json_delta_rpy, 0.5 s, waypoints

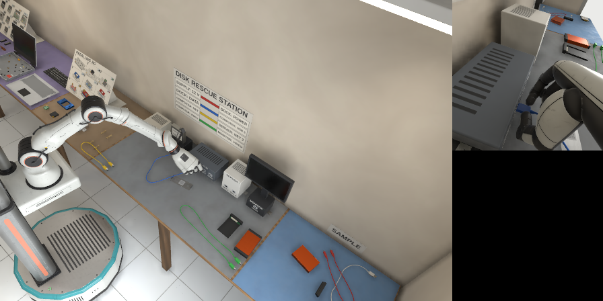R 754 -343 35, 36 6 -93, 10 -99 -2, 5, tips 24 48 155, 26 86 157, 9 64 89, -14 61 79, -32 60 72. Base. Camera -82 -1258 1550, 52 44 -73, 72 -69 11

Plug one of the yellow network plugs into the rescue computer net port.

{"arm": {"position": {"x": -6.3, "y": -0.7, "z": 18.8}, "rotation": {"roll": 0.5, "pitch": -2.3, "yaw": -4.4}, "grip": 0.16, "thumb": {"thumb_x": -0.3, "thumb_y": -11.2, "thumb_z": 0.5}, "index": {"index_x": -2.0, "index_y": 10.5, "index_z": 0.0}, "middle": {"middle_x": -1.0, "middle_y": -1.6, "middle_z": 14.3}, "ring": {"ring_x": 0.1, "ring_y": -3.4, "ring_z": 10.4}, "little": {"little_x": 1.2, "little_y": -3.4, "little_z": 9.1}}}
